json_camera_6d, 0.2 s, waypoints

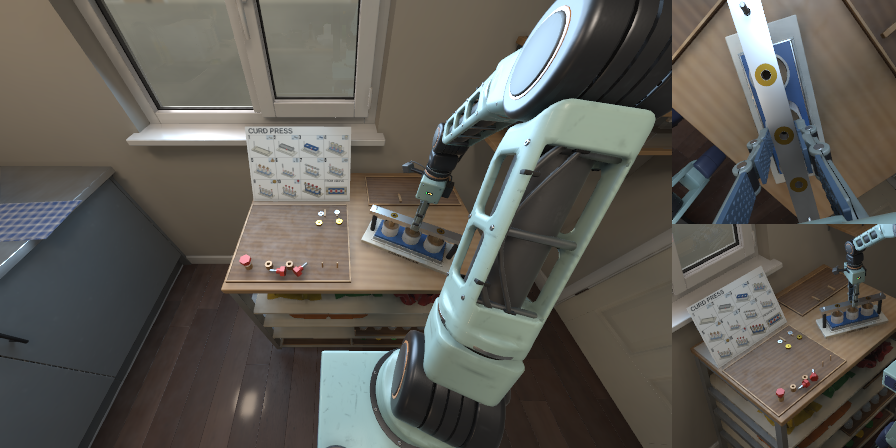R 265 -10 726, 0 66 75, 46 -67 59, 32. Base. Camera 1561, 0 -65 -76
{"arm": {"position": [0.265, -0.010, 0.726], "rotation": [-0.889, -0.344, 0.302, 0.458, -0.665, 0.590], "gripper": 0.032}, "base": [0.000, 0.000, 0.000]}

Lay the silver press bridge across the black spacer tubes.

{"arm": {"position": [0.266, -0.008, 0.727], "rotation": [-0.885, -0.351, 0.305, 0.465, -0.660, 0.590], "gripper": 0.023}, "base": [0.000, 0.000, 0.000]}
